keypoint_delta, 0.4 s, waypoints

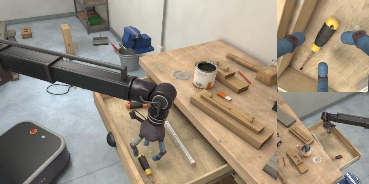R 30 646 476, -19 98 -8, 90 21 39, 61, tips 0 -38 147, 33 19 146, -33 19 146. Camera 1406, 0 61 79, 100 0 0

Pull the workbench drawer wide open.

R505500501505501500496499498t500500500i500500500
